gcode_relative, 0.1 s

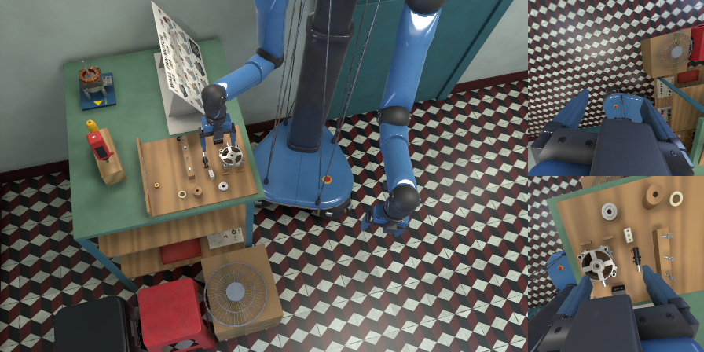R 357 -329 100, 17 4 -99, 36 -93 2, 91. L 594 231 141, 0 0 -100, 0 -100 0, 94. Base. Camera 1103 -108 1356, -46 -3 -89, -15 99 4

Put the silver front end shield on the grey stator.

T1 G91 G1 X-1.2 Y12.5 Z-8.2 A0.0 B0.5 C1.6 S91.4
